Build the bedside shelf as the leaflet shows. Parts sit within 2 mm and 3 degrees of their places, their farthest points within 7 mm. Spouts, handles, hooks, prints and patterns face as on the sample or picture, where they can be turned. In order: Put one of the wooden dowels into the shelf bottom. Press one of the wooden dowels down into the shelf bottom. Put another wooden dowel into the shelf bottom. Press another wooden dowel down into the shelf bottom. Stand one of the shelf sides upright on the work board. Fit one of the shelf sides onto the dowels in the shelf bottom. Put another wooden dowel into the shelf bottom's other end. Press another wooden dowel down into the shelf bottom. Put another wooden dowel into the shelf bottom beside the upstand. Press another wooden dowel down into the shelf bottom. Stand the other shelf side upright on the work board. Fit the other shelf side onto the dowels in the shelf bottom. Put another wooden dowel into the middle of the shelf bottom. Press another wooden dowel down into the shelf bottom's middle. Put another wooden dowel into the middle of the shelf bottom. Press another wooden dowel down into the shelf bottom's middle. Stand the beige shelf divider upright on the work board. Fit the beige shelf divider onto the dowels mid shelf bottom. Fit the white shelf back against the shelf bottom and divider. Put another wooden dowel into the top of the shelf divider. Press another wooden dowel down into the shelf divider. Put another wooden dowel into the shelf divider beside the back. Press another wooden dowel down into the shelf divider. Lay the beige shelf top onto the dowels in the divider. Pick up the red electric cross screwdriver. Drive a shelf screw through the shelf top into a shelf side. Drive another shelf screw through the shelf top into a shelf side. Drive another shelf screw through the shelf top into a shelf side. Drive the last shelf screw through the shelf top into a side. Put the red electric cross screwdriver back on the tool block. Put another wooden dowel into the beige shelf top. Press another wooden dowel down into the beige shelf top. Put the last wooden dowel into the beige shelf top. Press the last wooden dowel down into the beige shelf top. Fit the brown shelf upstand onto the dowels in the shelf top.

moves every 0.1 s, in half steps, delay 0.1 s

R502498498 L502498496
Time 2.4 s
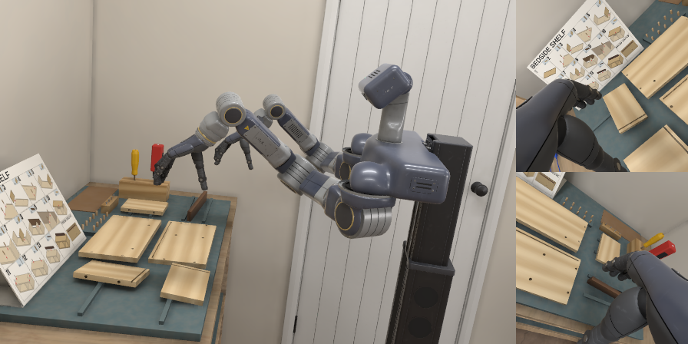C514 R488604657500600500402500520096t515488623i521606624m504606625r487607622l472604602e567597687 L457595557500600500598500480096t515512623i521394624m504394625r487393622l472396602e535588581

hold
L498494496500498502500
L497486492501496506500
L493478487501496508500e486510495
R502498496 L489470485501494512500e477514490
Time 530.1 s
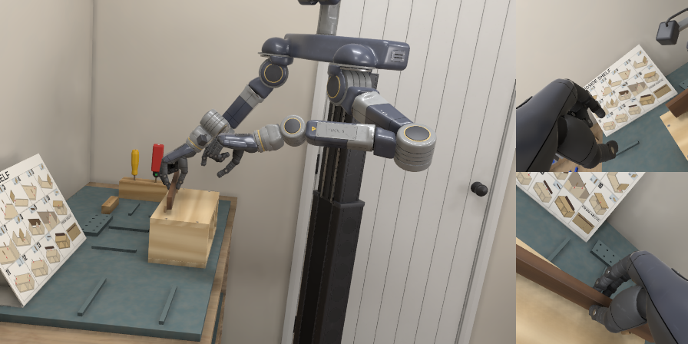C514 R442618626500600500400500498010t515532625i523557626m506558625r490543556l478541551e472587703 L475586569450586502586550497022t515479624i515427625m507457574r490460566l479461559e598554541

R502498502
hold
hold
hold
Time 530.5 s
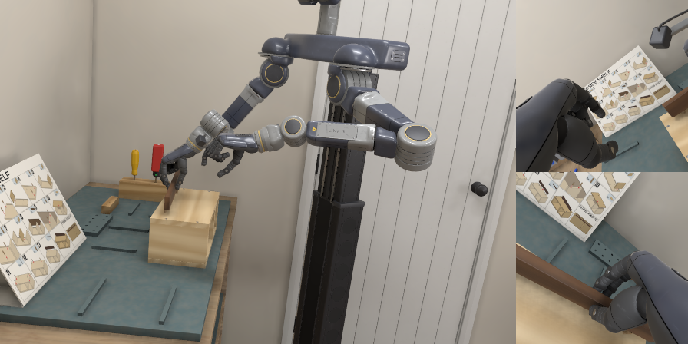C514 R442618626500600500400500500010t515532625i523557626m506558625r490543556l478541551e471587702 L476586570450586502586550497022t515479624i515427625m507457574r490460566l479461559e598554541

hold
L500500502
hold
hold
L502498504
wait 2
R500498502498504502500
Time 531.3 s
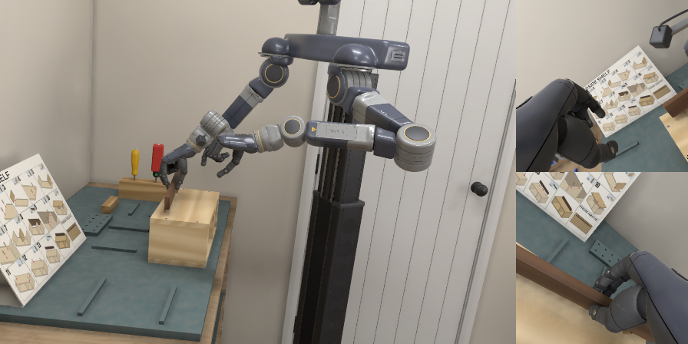C514 R442618625500600500400500500010t515532625i523557626m506558625r490543556l478541551e471587702 L475586570450586502586550497022t515479624i515427625m507457574r490460566l479461559e598554541

R498498502494506501500
R498498502494506501500
R500496502494506503500
hold
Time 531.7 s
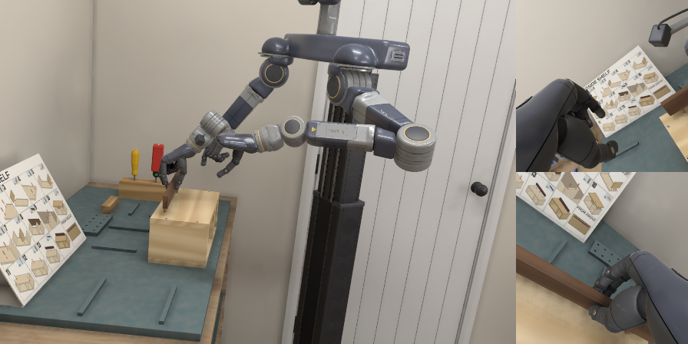C514 R441618625499600497400499504010t515532625i523557626m506558625r490543556l478541551e472587702 L475586570450586502586550497022t515479624i515427625m507457574r490460566l479461559e598554541

hold
hold
R500502502500502500500
hold
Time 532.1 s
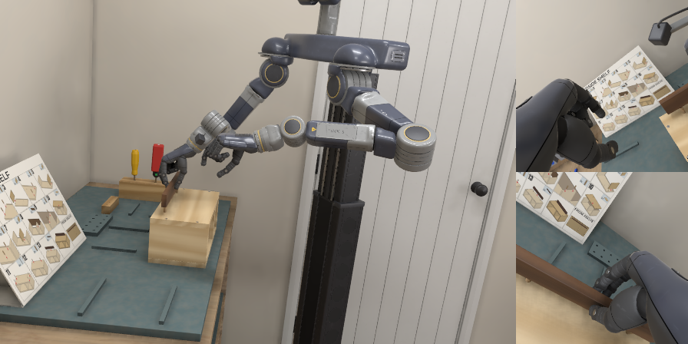C514 R441618625498600495400498505010t515532625i523557626m506558625r490543556l478541551e473588702 L475586570450586502586550497022t515479624i515427625m507457574r490460566l479461559e598554541

R502502502
R504504502
R502504502
hold
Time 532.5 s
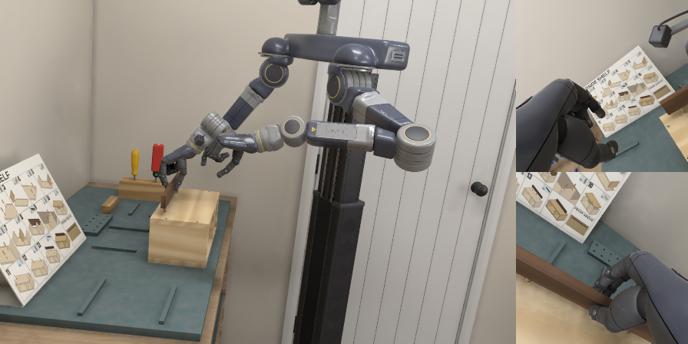C514 R441619625498600495400498506010t515532625i523557626m506558625r490543556l478541551e473588702 L475586570450586502586550497022t515479624i515427625m507457574r490460566l479461559e598554541

R500500502
R500500504
hold
R504500504
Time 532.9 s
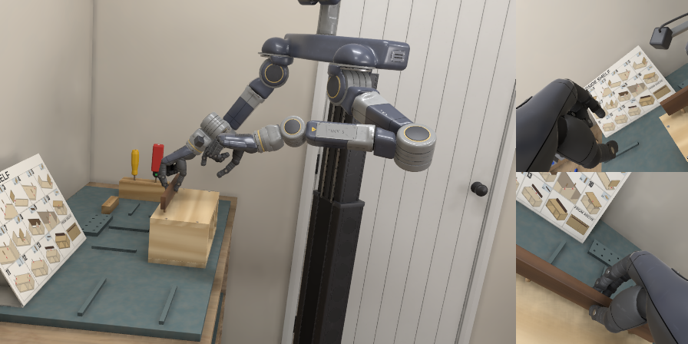C514 R441619625498600495400498506010t515532625i523557626m506558625r490543556l478541551e473588702 L475586570450586502586550497022t515479624i515427625m507457574r490460566l479461559e598554541

hold
R504500502
R502498500
R502500500
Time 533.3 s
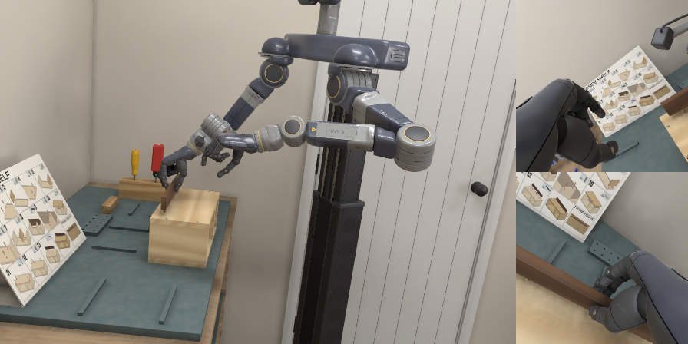C514 R442619625498600495400498506010t515532625i523557626m506558625r490543556l478541551e474588703 L475586570450586502586550497022t515479624i515427625m507457574r490460566l479461559e598554541

R500502502
hold
R502504504
R502506502
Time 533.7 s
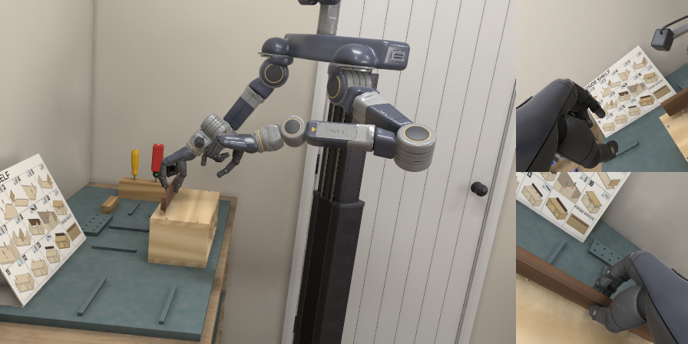C514 R441620625498600495400498506010t515532625i523557626m506558625r490543556l478541551e474588703 L475586570450586502586550497022t515479624i515427625m507457574r490460566l479461559e598554541

hold
R502504502
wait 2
R502502502t502513496i498490496m500495497
R502500502t501504499i499497499m500498499
R502498502t500499500i500501500m500501500
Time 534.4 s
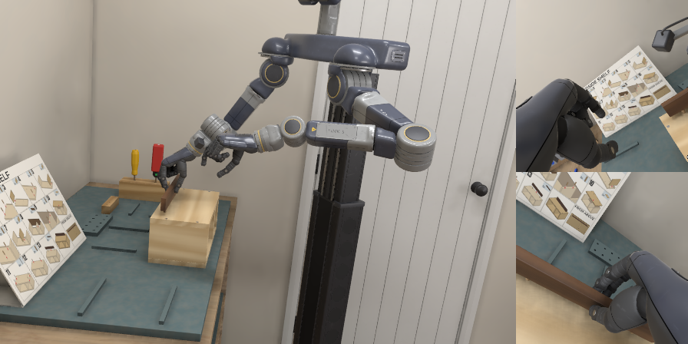C514 R441620625497600495400498506010t515532625i523557626m506558625r490543556l478541551e474589703 L475586570450586502586550497022t515479624i515427625m507457574r490460566l479461559e598554541

Rt500498500i500502500m500502500
R502494502502500500500t500497500i500503500m500503500e490492497
R502488502t500496500i500504500m500504500e486490495
R502476500504498498500t500494500i500511499m500508500r500498504l500499502
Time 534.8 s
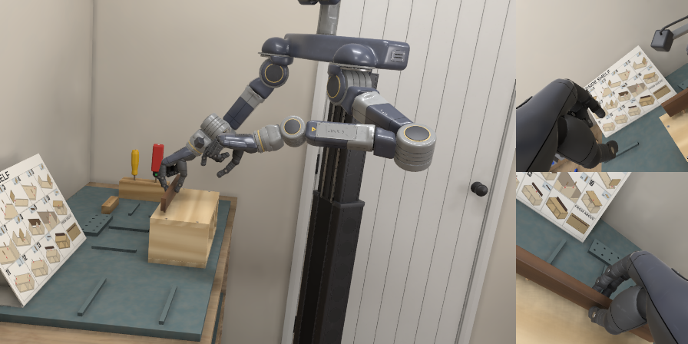C514 R441620625498600496400498506016t514529625i523559626m506560625r490543556l478541551e473588702 L475586570450586502586550497022t515479624i515427625m507457574r490460566l479461559e598554541

R502466496506496497500t501497499i500509499r500499504l500498505
R504468480504496496500r500498507l500499504
R508480465i500501500
R511492453502500498500r500500503l500500502
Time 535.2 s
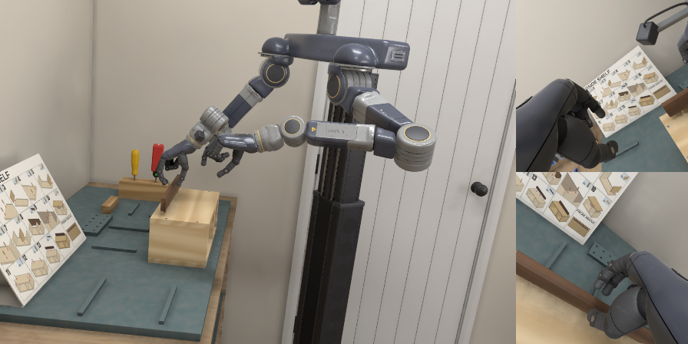C514 R442614622500600499400500504028t515525624i523569625m506568625r490541562l478540555e469585698 L475586570450586502586550497022t515479624i515427625m507457574r490460566l479461559e598554541

R511498447r500500502
R512498445t500500501r500500502e485480446
R512500445l501500502e487480448
R511500447r500500502e493482449
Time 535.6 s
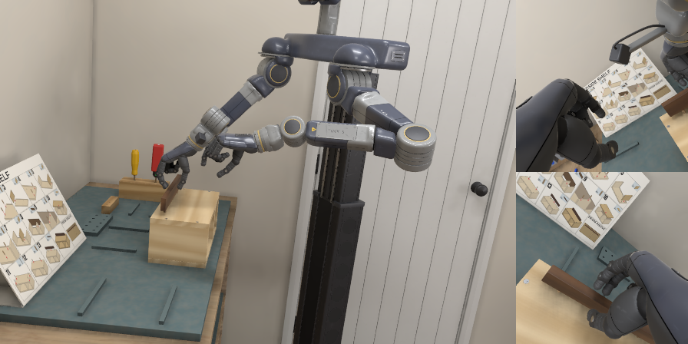C514 R444613610500600500400500504027t515525624i523568625m506568625r490541565l478540557e466582687 L475586569450586502586550497022t515479624i515427625m507457574r490460566l479461559e598554541

R513500451e499486454
R507502467l500500501e499490468
R504504484l500499501
hold
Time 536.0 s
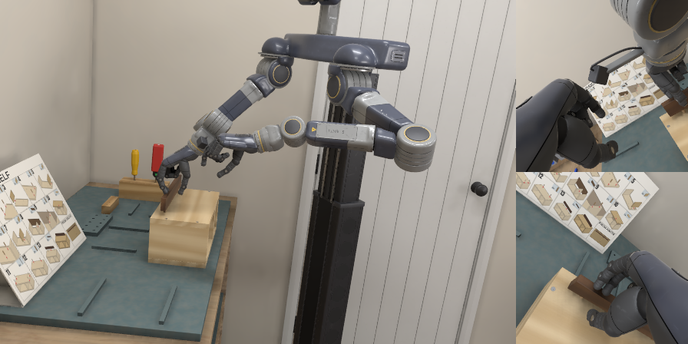C514 R446614600500600500400500504027t515526625i523568625m506568625r490541566l479540559e465578677 L475586569450586502586550497022t515479624i515427625m507457574r490460566l479461559e598554541

R502500502
hold
hold
hold
hold
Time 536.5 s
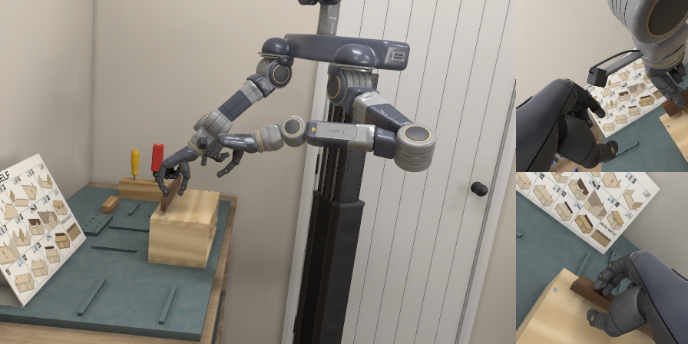C514 R446614600500600500400500504027t515526625i523568625m506568625r490541566l479539560e465578676 L475586570450586502586550497022t515479624i515427625m507457574r490460566l479461559e598554541

R500498504
hold
hold
R502498504
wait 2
R502504504
R502514504500498502500
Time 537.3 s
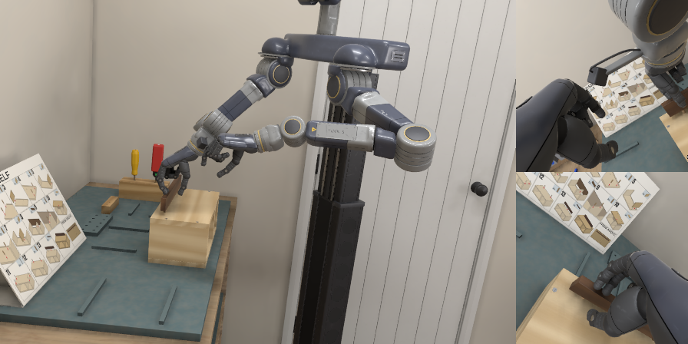C514 R446614600500600500400500504027t515526625i523568625m506568625r490541566l479539560e465578676 L475586570450586502586550497022t515479624i515427625m507457574r490460566l479461559e598554541

R500522504
R502532504
R502538504i501502501m501502501
R504542504
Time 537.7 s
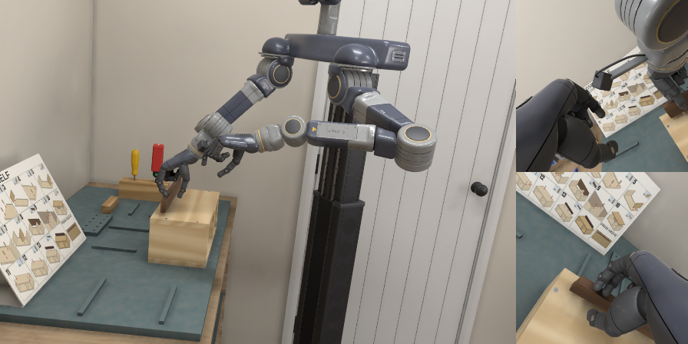C514 R446617600498600499400498503026t515526625i523567625m506566624r490541566l479539560e466579677 L476586570449586502586551497022t515479624i515427625m507457574r490460566l479461559e598554541

R504542504
R504542502i501504502m501504502
R506542503i501505502m501506503
R508544503i501507502
